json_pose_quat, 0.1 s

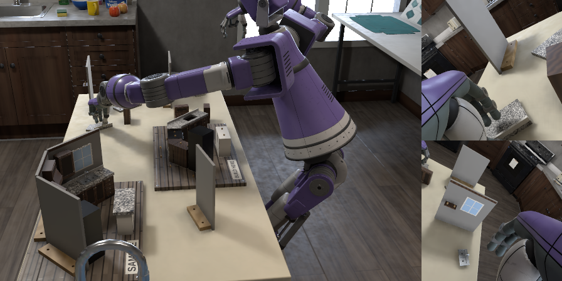R 346 -426 287, 0 0 -100, 99 17 0, 63, tips 15 7 124, 23 86 125, 6 85 125, -10 40 66. L 707 93 35, 15 -8 -98, -86 49 -17, 25, tips 15 -26 125, 24 -67 126, 6 -67 126, -10 -40 66. Base. Camera -326 1585 831, 32 -84 -44, -93 -36 1
{"right": {"position": [0.346, -0.426, 0.287], "rotation": [0.001, 0.644, 0.765, 0.000], "gripper": 0.063, "thumb": [0.015, 0.007, 0.124], "index": [0.023, 0.086, 0.125], "middle": [0.006, 0.085, 0.125], "ring": [-0.010, 0.040, 0.066]}, "left": {"position": [0.707, 0.093, 0.035], "rotation": [0.045, -0.502, 0.861, -0.075], "gripper": 0.025, "thumb": [0.015, -0.026, 0.125], "index": [0.024, -0.067, 0.126], "middle": [0.006, -0.067, 0.126], "ring": [-0.010, -0.040, 0.066]}, "base": [0.000, 0.000, 0.000]}

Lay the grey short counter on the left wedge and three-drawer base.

{"right": {"gripper": 0.064, "middle": [0.006, 0.086, 0.125], "ring": [-0.010, 0.041, 0.066]}, "left": {"position": [0.707, 0.092, 0.024], "gripper": 0.015, "thumb": [0.015, -0.032, 0.125], "index": [0.024, -0.061, 0.126], "middle": [0.006, -0.060, 0.126], "ring": [-0.010, -0.040, 0.065]}}
